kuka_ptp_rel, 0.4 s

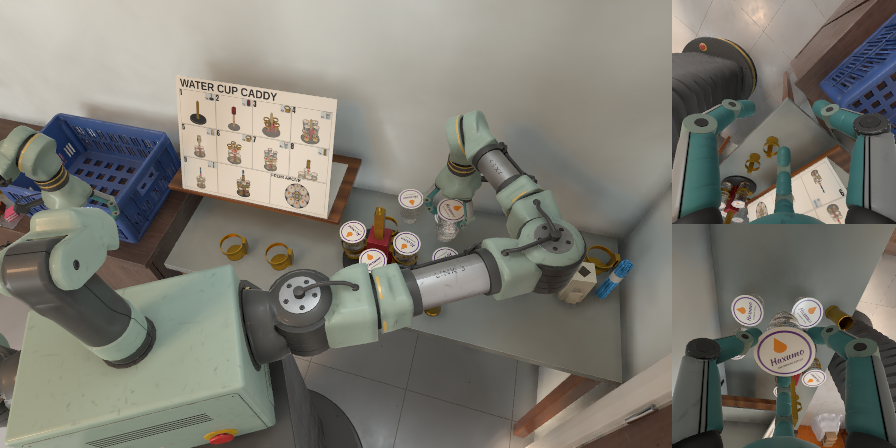R joints 87 95 -89 102 -124 106 24, 324 -582 1004, 0 0 -100, -64 77 0, 58, tips 0 -36 146, 32 19 146, -32 18 146. L joints 99 45 -99 105 -117 104 70, 485 228 1039, 0 0 -100, 73 68 0, 73, tips 0 45 147, 38 -22 146, -39 -22 147. Torso joints 428. Base. Camera -241 -244 1859, 57 -7 -82, -22 -97 -7

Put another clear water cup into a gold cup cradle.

R: PTP_REL {A1 0.14, A2 -13.05, A3 -2.70, A4 -1.33, A5 0.34, A6 -3.07, A7 0.30}
R: GRIP(42.7)
L: PTP_REL {A1 -0.12, A2 0.04, A3 0.00, A4 0.16, A5 -0.10, A6 -0.11, A7 0.19}
L: GRIP(73.6)
SET_torso({t1 1.3})
